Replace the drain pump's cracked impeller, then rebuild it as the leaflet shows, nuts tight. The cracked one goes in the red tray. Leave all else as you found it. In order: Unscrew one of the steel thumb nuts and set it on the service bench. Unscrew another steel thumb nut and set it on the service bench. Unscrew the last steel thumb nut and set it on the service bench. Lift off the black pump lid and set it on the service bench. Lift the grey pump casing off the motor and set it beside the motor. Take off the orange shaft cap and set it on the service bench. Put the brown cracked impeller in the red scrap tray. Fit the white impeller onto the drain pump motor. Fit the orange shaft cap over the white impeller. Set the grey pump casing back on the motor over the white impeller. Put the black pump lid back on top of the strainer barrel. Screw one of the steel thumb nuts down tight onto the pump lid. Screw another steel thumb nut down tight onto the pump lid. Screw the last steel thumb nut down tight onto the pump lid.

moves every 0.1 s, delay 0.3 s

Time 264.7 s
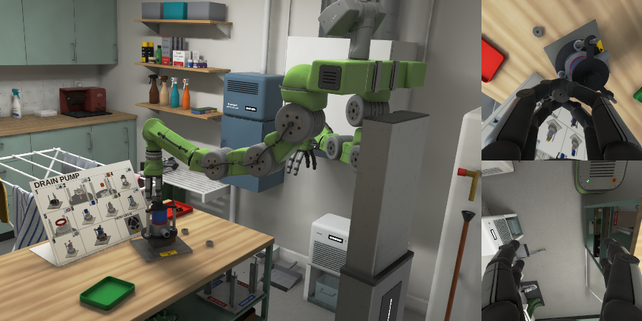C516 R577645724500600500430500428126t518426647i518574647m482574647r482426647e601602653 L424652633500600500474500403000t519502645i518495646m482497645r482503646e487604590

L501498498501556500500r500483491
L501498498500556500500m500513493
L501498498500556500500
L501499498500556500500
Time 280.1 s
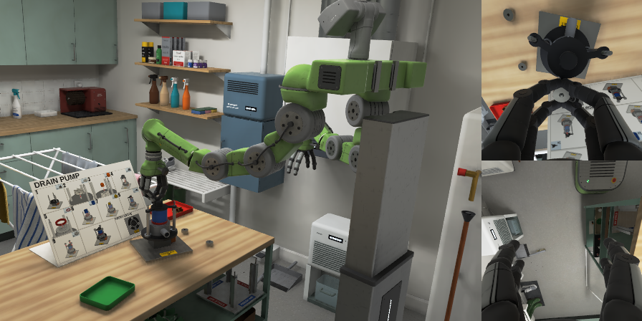C516 R577645724500600500430500428126t518426647i518574647m482574647r482426647e601602653 L424653633500600500407500463000t519505645i518493645m482495646r482506646e487604590

L501499497500556501500
L501499497500555501500
L501498498500555500500
L500498498500555500500
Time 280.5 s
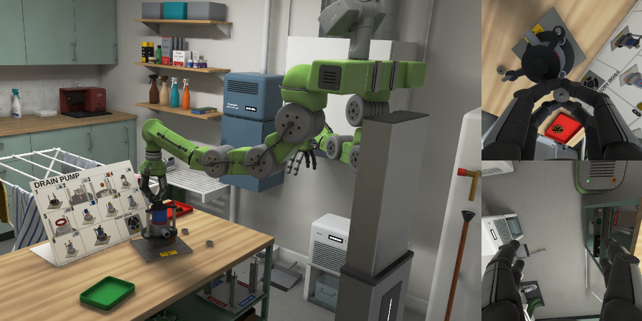C516 R577645724500600500430500428126t518426647i518574647m482574647r482426647e601602653 L424653633500600500406500534000t519505645i518494645m482495645r482506646e487602589

L500499498501555500500
L500499498501556500500
L501498498500556500500
L501499498500555500500
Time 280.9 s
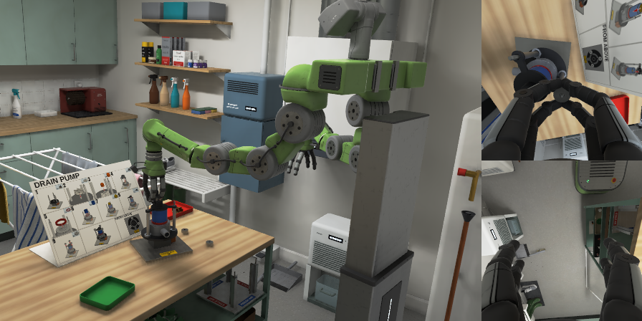C516 R577645724500600500430500428126t518426647i518574647m482574647r482426647e601602653 L424653633500600500461500592000t519505645i518494645m482495645r482506646e487599589

L500499498500555500500r500484492
L501498498500555500500
L501498498500556500500t499492496
L501498499501552500500i500512494m500514493
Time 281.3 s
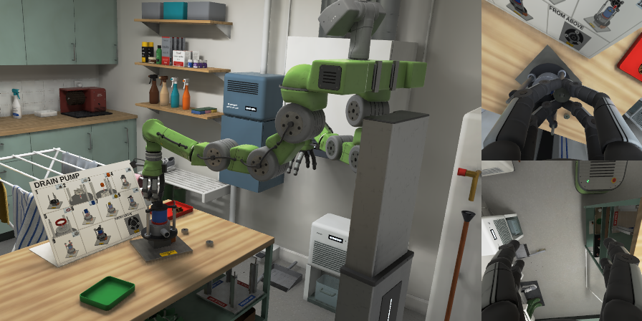C516 R577645724500600500430500428126t518426647i518574647m482574647r482426647e601602653 L424653633500600500542500591000t519505645i518494645m482495645r482506646e488596589

L502498498501532500500
L502498498500512500500
L502498498500502500500
hold
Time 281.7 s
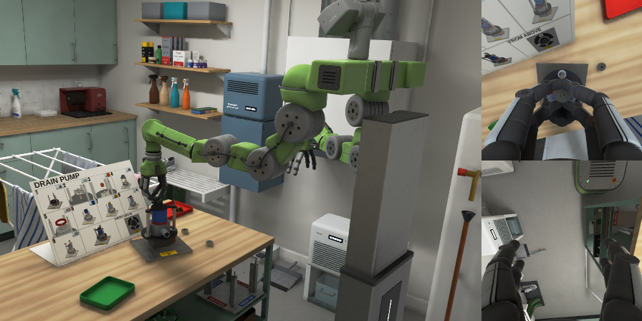C516 R577645724500600500430500428126t518426647i518574647m482574647r482426647e601602653 L424653633500600500590500544000t519503644i518497645m482495645r482506646e488593589

hold
L502498498500500500500t499499499i500506497m500508496r500489495
L502498498500497500500t499506501i500496500m500498499r500500498
L502497498500479500500t499512503i500489502m500491501r500508501
L502498498500459500500t499512503i500488502m500491501r500509501
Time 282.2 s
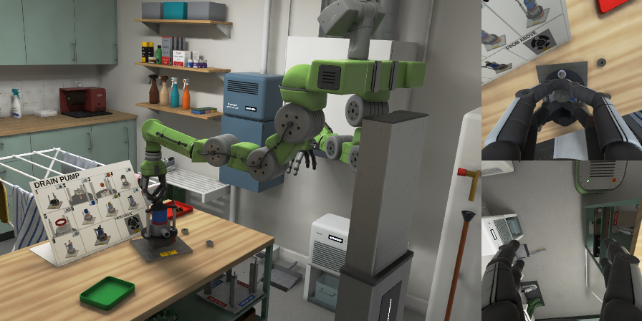C516 R577645724500600500430500428126t518426647i518574647m482574647r482426647e601602653 L424653633500600500591500542000t519503644i518497645m482495645r482506646e488593589

L502499498500449500500t500509502i500489502r500509501
L501499499500447501500t500503501i500493501r500505501
L500499500500447500500i500499500r500501500
L501500500500448500500t500499500
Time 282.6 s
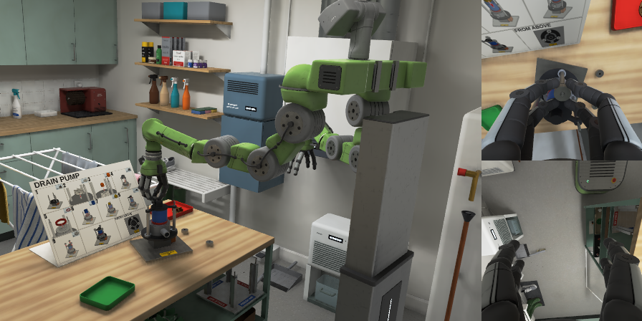C516 R577645724500600500430500428126t518426647i518574647m482574647r482426647e601602653 L424652633500600500560500580014t518515647i518485647m482487646r482514647e488595589

L501500499500448500500i500502500
L502500499500448500500r500499500
L501498498500448500500i500501500
L501498499500448500500
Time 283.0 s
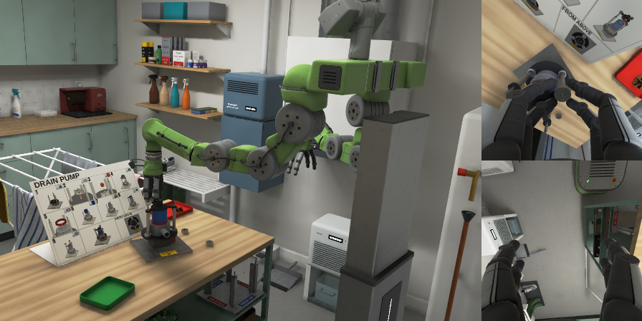C516 R577645724500600500430500428126t518426647i518574647m482574647r482426647e601602653 L424653633500600500476500597015t518516647i518484647m482485646r482516647e487599589

L501499499500448500500
L501500499500448500500
L501500499500448500500
L501499499500448500500
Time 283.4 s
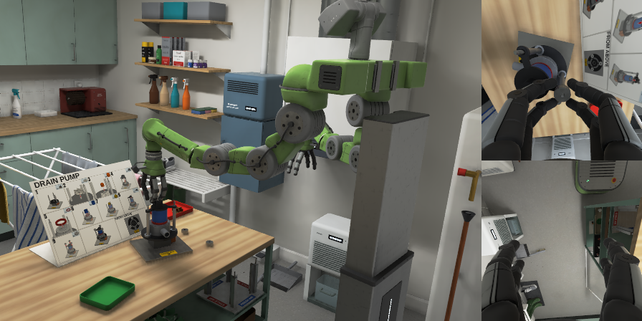C516 R577645724500600500430500428126t518426647i518574647m482574647r482426647e601602653 L424652633500600500420500560015t518516647i518485647m482485646r482515647e487601589

L501499499500448500500
L501499499500448500500
L501499499500448500500
L501499499500448500500
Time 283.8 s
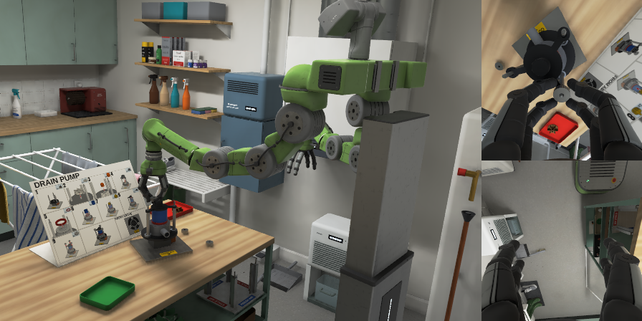C516 R577645724500600500430500428126t518426647i518574647m482574647r482426647e601602653 L424652633500600500403500477015t518516647i518485647m482485646r482515647e487604589

L501499498500448500500
L501499498500448500500
L501499499500447500500
L501499499500448500500
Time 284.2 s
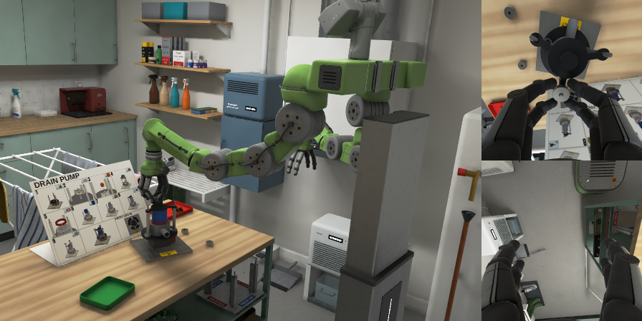C516 R577645724500600500430500428126t518426647i518574647m482574647r482426647e601602653 L424652633500600500439500421015t518516647i518485647m482485646r482515647e487606590

L501500499500448500500
L501499499500448500500
L501499499501448500500
L501500498501448500500
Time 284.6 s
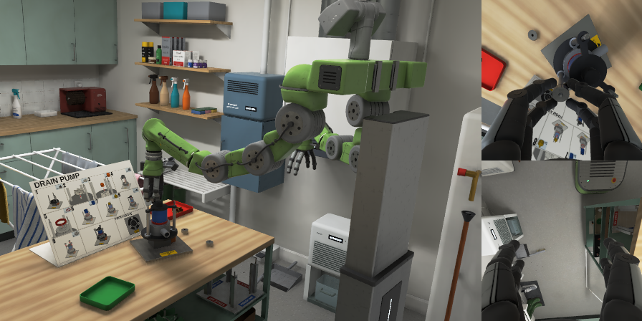C516 R577645724500600500430500428126t518426647i518574647m482574647r482426647e601602653 L424652633500600500513500401015t518516647i518485647m482485646r482515647e486607590

L501499498500448500500
L501499499500448500500
L501499499500448500500
L501500499500452500500
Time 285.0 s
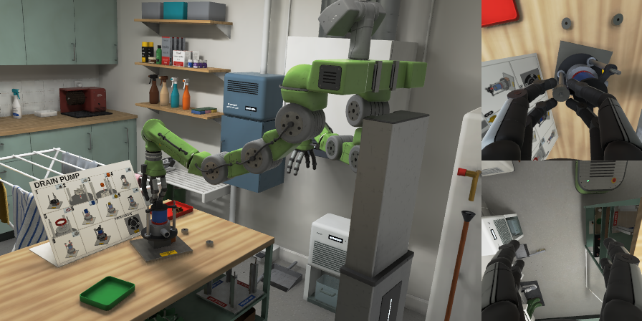C516 R577645724500600500430500428126t518426647i518574647m482574647r482426647e601602653 L424652633500600500584500446015t518516647i518485647m482485646r482515647e486608590

L501499499500469500500
hold
hold
hold
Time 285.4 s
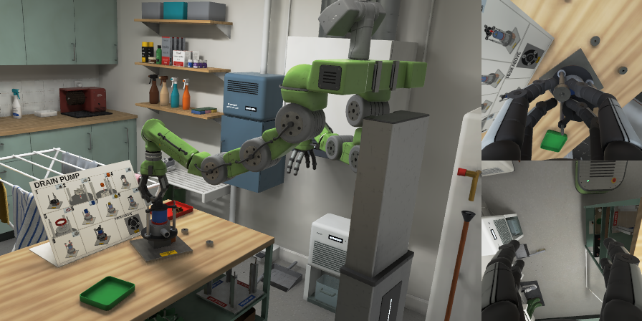C516 R577645724500600500430500428126t518426647i518574647m482574647r482426647e601602653 L424653633500600500600500500015t518516647i518485647m482485646r482515647e486609590

Lt500494500i500505500m500505500r500495500
hold
Lt500494500i500505500r500495500
Lt500496500i500506500m500505500r500494500
Lt500499499i500501500m500505500r500495500
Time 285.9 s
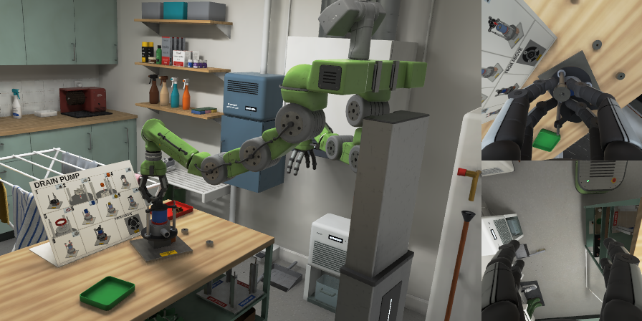C516 R577645724500600500430500428126t518426647i518574647m482574647r482426647e601602653 L424653633500600500600500500008t518511647i518488647m482488647r482512647e486609590

Li500500499m500505500r500494500
Lt500495498i500506497m500503498r500496498
Lt500491497i500512495m500508495r500491495
Lt500489496i500515494m500511494r500489493
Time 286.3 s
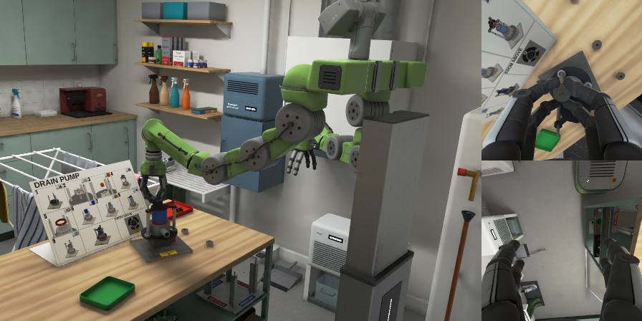C516 R577645724500600500430500428126t518426647i518574647m482574647r482426647e601602653 L424653633500600500600500500005t518510647i518489647m482493647r482507648e486609590

Li500513495r500490495
L501498498500511501500t500491496i500511496m500512495r500489495
L501498498500532500500r500489495
L501498498500546500500t500491496i500512495m500512494r500488494
L500498498500551500500t499491495i500515493m500513493r500486493
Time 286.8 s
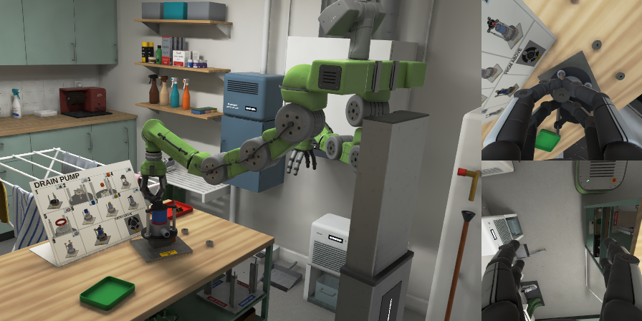C516 R577645724500600500430500428126t518426647i518574647m482574647r482426647e601602653 L424653633500600500600500498000t519506646i518494646m482493646r482505646e486609590

L501499498500552500500t499490495i500516492m500515493r500485492
L501498498500552500500r500487494
L501498498501552500500
L501498498500552500500
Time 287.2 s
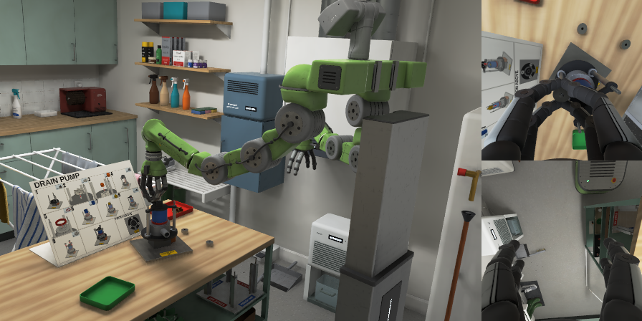C516 R577645724500600500430500428126t518426647i518574647m482574647r482426647e601602653 L424653633500600500577500436000t519503645i518495646m482497644r482503645e486608590

L501498498500552500500t499492496
L501498498500551500500
L501498498500551500500
L501498498500552500500
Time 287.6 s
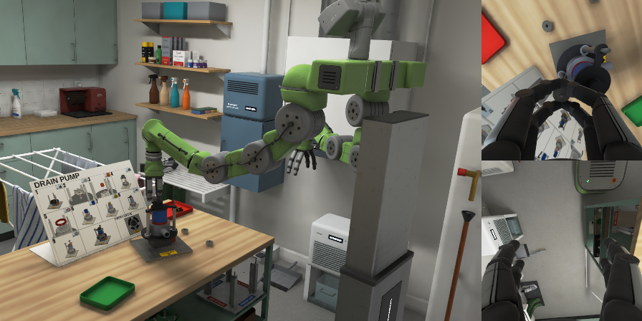C516 R577645724500600500430500428126t518426647i518574647m482574647r482426647e601602653 L424653633500600500510500400000t519502645i518495645m482497645r482503645e486607590

L501498498500552500500
L501498498500552500500
L501498498500552500500
L501498498500552500500
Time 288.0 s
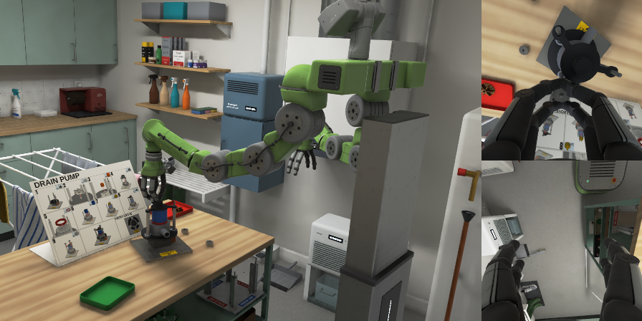C516 R577645724500600500430500428126t518426647i518574647m482574647r482426647e601602653 L424653633500600500430500428000t519502644i518495645m482497645r482503645e487606590

L501498498500552500500
L501498497500552500500
L501498497500551500500
L501498497500551500500
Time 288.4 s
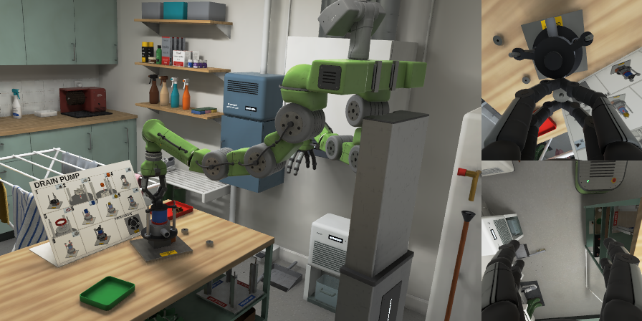C516 R577645724500600500430500428126t518426647i518574647m482574647r482426647e601602653 L424653633500600500400500498000t519501644i518495645m482497645r482503645e487604589

L501498498500552501500
L501498498500552501500
L500498498500541500500
L500498498500520500500t499494497i500513494m500509495r500485493
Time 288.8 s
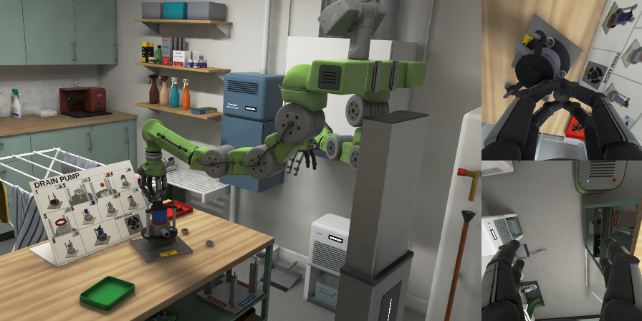C516 R577645724500600500430500428126t518426647i518574647m482574647r482426647e601602653 L424653633500600500427500568000t519501644i518496645m482498644r482505646e487602589

Lt499493497i500515493m500510495r500483492
Li500516492
Lr500482491
L500499498500512500500
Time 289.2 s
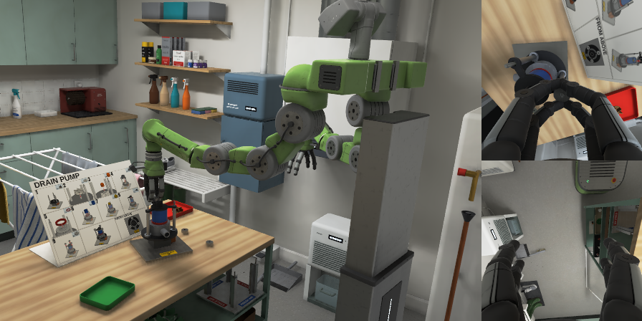C516 R577645724500600500430500428126t518426647i518574647m482574647r482426647e601602653 L424653633500600500457500590000t519501644i518494646m482499644r482507647e487600589

L500499498500534500500m500511494
L500499498500550500500t499493496i500517491
L500500498500556500500
L501500499500544500500i500519491
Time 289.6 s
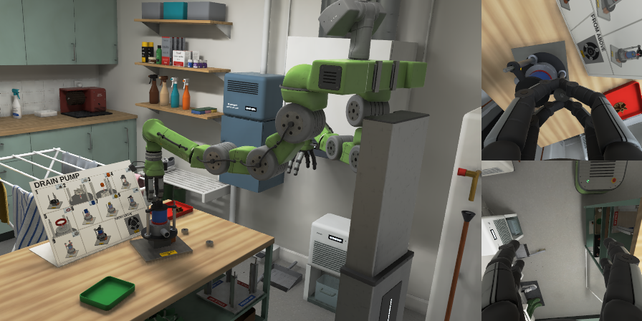C516 R577645724500600500430500428126t518426647i518574647m482574647r482426647e601602653 L424653633500600500488500599000t519501645i518493647m482499644r482508648e487599589

L501499499501522500500r500479490
Lm500510495
hold
hold
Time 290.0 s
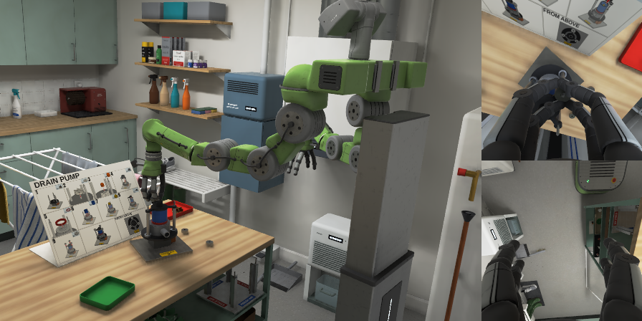C516 R577645724500600500430500428126t518426647i518574647m482574647r482426647e601602653 L424653633500600500536500593000t520499644i518490648m482500643r482509648e487597589

L501499500500524501500
L501499500500543501500e499490501
L502499500500533500500
L503500500500513499500
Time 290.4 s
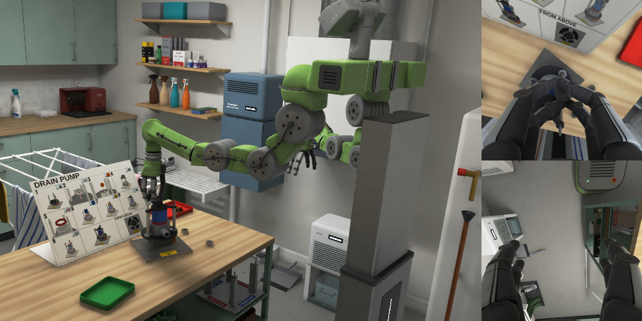C516 R577645724500600500430500428126t518426647i518574647m482574647r482426647e601602653 L424653633500600500556500583000t521498643i518490648m482501643r482510648e488597589

L503500500
L503500500500501500500
Lt499496498
Lt499501500i500516493m500503498r500486493
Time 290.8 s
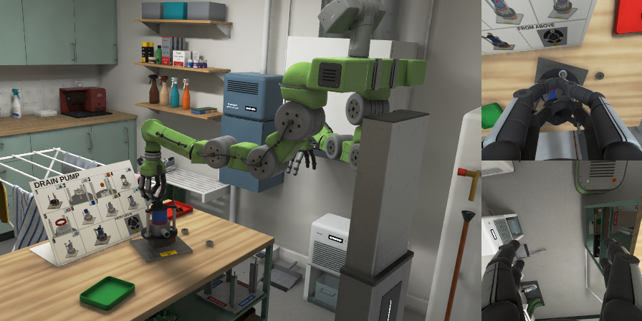C516 R577645724500600500430500428126t518426647i518574647m482574647r482426647e601601653 L424653633500600500571500570000t520498643i518489648m482501643r482508648e488594589

Lt499510502i500505496m500493501r500497496
L503500500t499515503i500497498m500486503r500506499
Lt499512502i500494499m500486503r500509500
Lt498509501i500493500m500488502r500509501
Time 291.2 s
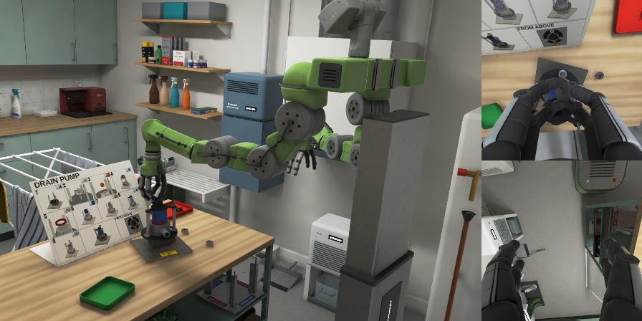C516 R577645724500600500430500428126t518426647i518574647m482574647r482426647e601601653 L424653633500600500572500570000t520503645i518491647m482499644r482507647e488594589

Lm500495501r500504500
Lt499501500i500499500r500501500
L501498499
L501491499
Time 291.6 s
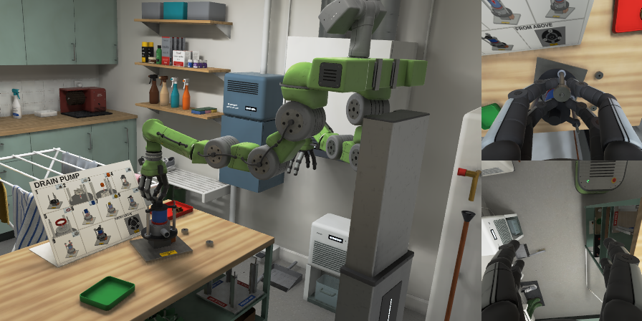C516 R577645724500600500430500428126t518426647i518574647m482574647r482426647e601601653 L424653633500600500572500570015t518516646i518485646m482484646r482515646e488594589

L501484499
L501478499
L503477499500498500500
L511483498500492500500
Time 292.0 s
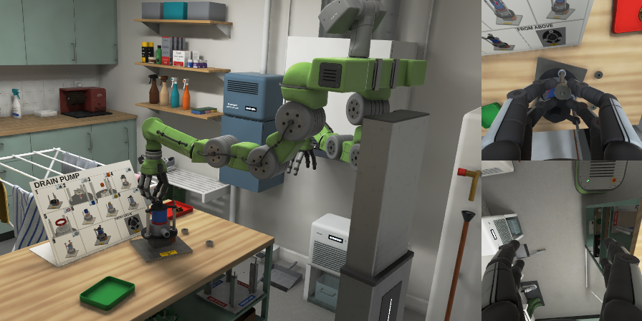C516 R577645724500600500430500428126t518426647i518574647m482574647r482426647e601601653 L424649633500600500572500570014t518515646i518485646m482484647r482515646e488593589

L521493497500483500500
L533497496500472500500
L544498495500463499500
L550499495500458499500
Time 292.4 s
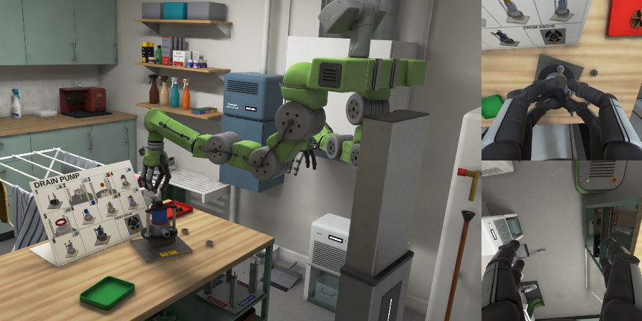C516 R577645724500600500430500428126t518426647i518574647m482574647r482426647e601601653 L430643632499600500558500581014t518515646i518485646m482484647r482515646e491592588

L552500495499456499500
L551504495499456499500e533511488
L549509496499456498500e533508486
L544517496500457498500e529513486
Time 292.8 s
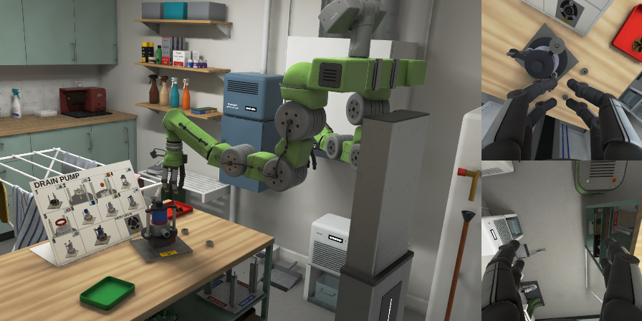C516 R577645724500600500430500428126t518426647i518574647m482574647r482426647e601601653 L448642631499600501508499600014t518515646i518485646m482484647r482515646e506602582

L539526496500458499500e525520487
L532535496499458499500
L526541497499457499500
L520546497500456499500
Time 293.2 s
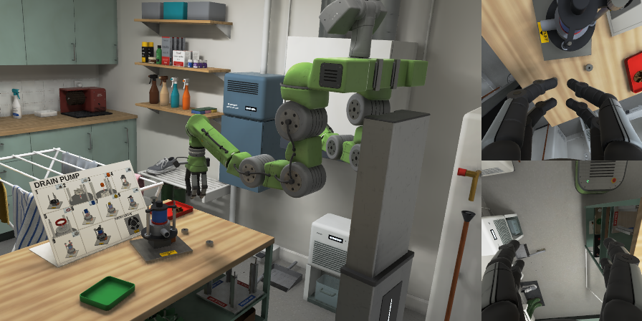C516 R577645724500600500430500428126t518426647i518574647m482574647r482426647e601601653 L467649629499600501447499585014t518515646i518485646m482484647r482515646e519608575

L514549498501456499500
L509548498501457500500
L506546498500459500500
L504537498500466500500
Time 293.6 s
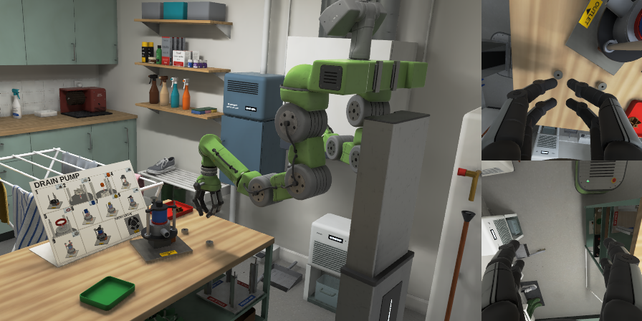C516 R577645724500600500430500428126t518426647i518574647m482574647r482426647e601602653 L476671628500600500404500528014t518515646i518485646m482485647r482515646e525623571

L502526499501476500500
L501513499501487500500
hold
hold
